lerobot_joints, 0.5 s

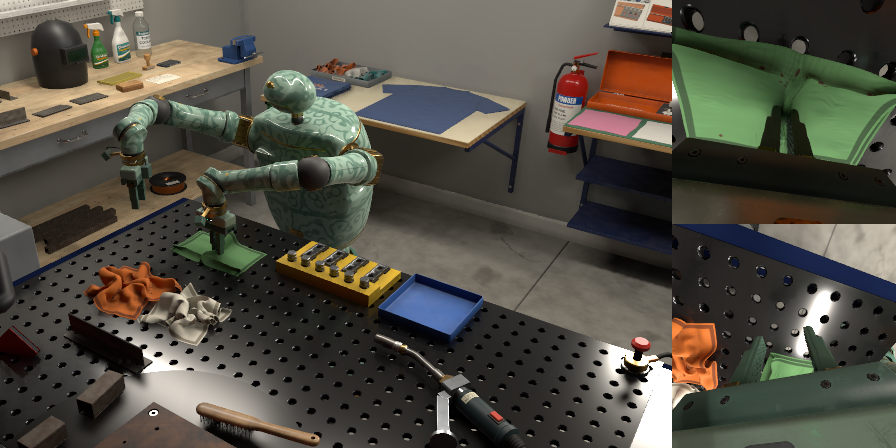R joints 133 33 -106 77 -107 115 -119, 610 -222 129, 0 0 -100, -84 -54 0, 50. L joints 126 11 -109 89 135 -90 101, 536 16 14, 0 -1 -100, 4 -100 1, 9. Torso joints 168. Base. Camera 1751 1324 1026, -71 -52 -47, -59 80 1
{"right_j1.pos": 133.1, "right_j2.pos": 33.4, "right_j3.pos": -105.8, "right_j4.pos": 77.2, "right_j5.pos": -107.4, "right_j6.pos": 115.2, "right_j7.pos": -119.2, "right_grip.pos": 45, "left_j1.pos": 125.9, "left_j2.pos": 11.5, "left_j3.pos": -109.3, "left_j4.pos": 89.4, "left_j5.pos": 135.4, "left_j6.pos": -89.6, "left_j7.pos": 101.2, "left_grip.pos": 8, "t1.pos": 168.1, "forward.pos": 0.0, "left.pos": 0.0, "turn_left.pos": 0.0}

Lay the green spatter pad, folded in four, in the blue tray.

{"right_j1.pos": 133.1, "right_j2.pos": 33.3, "right_j3.pos": -105.8, "right_j4.pos": 77.0, "right_j5.pos": -107.4, "right_j6.pos": 115.2, "right_j7.pos": -119.3, "right_grip.pos": 45, "left_j1.pos": 125.4, "left_j2.pos": 11.6, "left_j3.pos": -109.4, "left_j4.pos": 89.4, "left_j5.pos": 134.8, "left_j6.pos": -89.2, "left_j7.pos": 101.1, "left_grip.pos": 4, "t1.pos": 167.8, "forward.pos": 0.0, "left.pos": -0.1, "turn_left.pos": 0.0}
